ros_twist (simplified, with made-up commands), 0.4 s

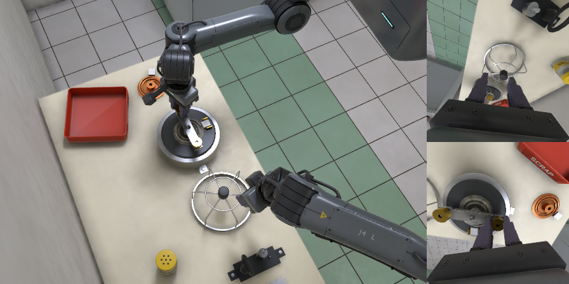R 434 -147 104, 0 0 -100, 36 -93 0, 25. L 382 168 167, 10 -33 -94, 96 28 0, 43. Base. Camera 642 432 1219, -20 -37 -91, -91 41 4

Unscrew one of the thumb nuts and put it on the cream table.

right_twist: {linear: {x: 0.000, y: 0.000, z: 0.000}, angular: {x: 0.00, y: 0.00, z: 0.06}}
right_gripper: {position: 0.035}
left_twist: {linear: {x: 0.000, y: 0.000, z: 0.000}, angular: {x: 0.00, y: 0.00, z: 0.00}}
left_gripper: {position: 0.043}
cmd_vel: {linear: {x: 0.000, y: 0.000}, angular: {z: 0.000}}
